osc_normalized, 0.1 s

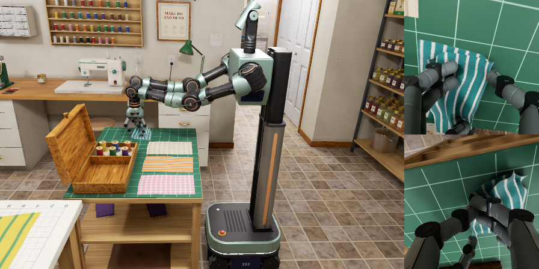R 663 -48 910, 1 21 -98, -99 14 2, 0, tips 0 1 143, 12 7 146, -12 13 145. L 651 41 894, 0 -2 -100, 99 11 0, 35, tips 0 27 145, 12 -25 147, -12 -25 147. Base. Camera 413 1663 1582, -7 -92 -40, -100 6 3

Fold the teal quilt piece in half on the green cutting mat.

[0.000, 0.000, 0.000, 0.000, 0.000, 0.000, 1.00, 0.000, 0.000, 0.000, 0.000, 0.000, 0.000, 0.000, 0.000, 0.000, 0.001, 0.000, -0.022, 0.000, 0.000, 0.000, 0.44, 0.000, 0.000, 0.000, 0.000, 0.000, 0.000, 0.000, 0.000, 0.000, 0.000, 0.000, 0.000]
